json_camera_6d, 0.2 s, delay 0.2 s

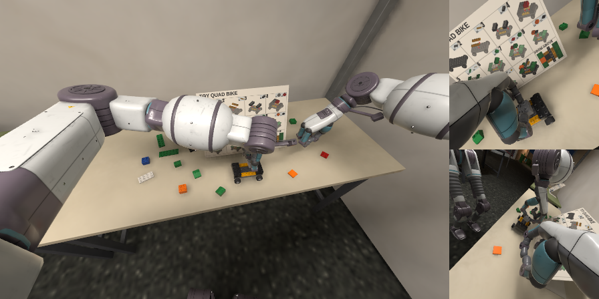R 347 -29 642, 0 63 78, -99 13 -10, 0, tips 24 51 131, 34 63 133, 9 55 82. L 108 59 630, 4 77 64, 14 63 -77, 13, tips 24 -34 133, 26 -80 135, 9 -56 78. Base. Head 6 51. Camera 606, 0 -63 -77
{"right": {"position": [0.347, -0.029, 0.642], "rotation": [0.163, 0.767, -0.621, -0.987, 0.129, -0.100], "gripper": 0.000, "thumb": [0.024, 0.051, 0.131], "index": [0.034, 0.063, 0.133], "middle": [0.009, 0.055, 0.082]}, "left": {"position": [0.108, 0.059, 0.630], "rotation": [0.989, -0.120, 0.088, 0.144, 0.628, -0.765], "gripper": 0.013, "thumb": [0.024, -0.034, 0.133], "index": [0.026, -0.080, 0.135], "middle": [0.009, -0.056, 0.078]}, "base": [0.000, 0.000, 0.000], "head": [0.109, 0.885]}

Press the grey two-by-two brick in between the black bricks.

{"right": {"position": [0.346, -0.029, 0.641], "rotation": [0.163, 0.767, -0.620, -0.987, 0.129, -0.100], "gripper": 0.000, "thumb": [0.024, 0.048, 0.132], "index": [0.030, 0.068, 0.135], "middle": [0.009, 0.056, 0.080]}, "left": {"position": [0.108, 0.064, 0.635], "rotation": [0.988, -0.123, 0.092, 0.149, 0.633, -0.759], "gripper": 0.000, "thumb": [0.025, -0.046, 0.128], "index": [0.028, -0.066, 0.129], "middle": [0.009, -0.056, 0.078]}, "base": [0.000, 0.000, 0.000], "head": [0.109, 0.885]}
